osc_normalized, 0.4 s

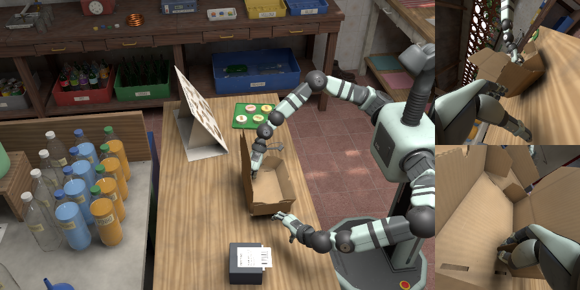R 625 -75 835, 14 -5 -99, 48 88 2, 0, tips 13 33 103, 18 43 104, 3 42 104, -10 41 101. L 567 258 896, 31 -36 -88, -36 82 -45, 81, tips 13 8 104, 17 -86 105, 4 -87 105, -11 -87 102. Base. Camera 831 1120 2069, -4 -75 -65, -99 9 -5

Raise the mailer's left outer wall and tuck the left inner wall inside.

[0.000, 0.000, 0.000, 0.000, 0.000, 0.000, 1.00, 0.000, 0.000, 0.000, 0.000, 0.000, 0.000, 0.000, 0.000, 0.000, 0.000, 0.000, 0.000, -0.031, -0.168, -0.093, -0.051, -0.004, 0.129, -0.93, 0.000, -0.020, 0.002, 0.000, 0.014, 0.004, 0.000, 0.000, 0.000, 0.000, 0.000, 0.000, 0.000, 0.000, 0.000]
